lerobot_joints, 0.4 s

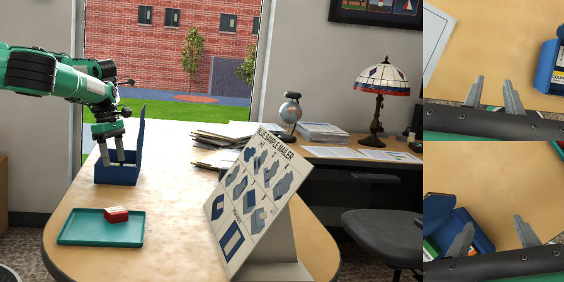R joints 93 35 -105 106 -106 80 -73, 597 -156 101, 22 -13 -97, -54 -84 -1, 66. L joints 76 53 -77 112 71 -85 52, 592 249 142, 26 -3 -96, -10 -99 0, 32. Torso joints 549. Base. Camera 628 -1559 502, 19 96 -22, 98 -17 9
{"right_j1.pos": 93.1, "right_j2.pos": 34.9, "right_j3.pos": -104.5, "right_j4.pos": 105.9, "right_j5.pos": -106.1, "right_j6.pos": 80.3, "right_j7.pos": -73.3, "right_grip.pos": 60, "left_j1.pos": 75.9, "left_j2.pos": 52.7, "left_j3.pos": -76.7, "left_j4.pos": 112.0, "left_j5.pos": 70.6, "left_j6.pos": -85.5, "left_j7.pos": 52.1, "left_grip.pos": 29, "t1.pos": 548.8, "forward.pos": 0.0, "left.pos": 0.0, "turn_left.pos": 0.0}

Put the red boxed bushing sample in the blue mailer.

{"right_j1.pos": 92.4, "right_j2.pos": 48.4, "right_j3.pos": -105.5, "right_j4.pos": 105.8, "right_j5.pos": -106.8, "right_j6.pos": 80.6, "right_j7.pos": -69.5, "right_grip.pos": 60, "left_j1.pos": 75.9, "left_j2.pos": 52.7, "left_j3.pos": -76.8, "left_j4.pos": 112.0, "left_j5.pos": 70.5, "left_j6.pos": -85.5, "left_j7.pos": 52.1, "left_grip.pos": 29, "t1.pos": 550.0, "forward.pos": 0.0, "left.pos": 0.0, "turn_left.pos": 0.0}
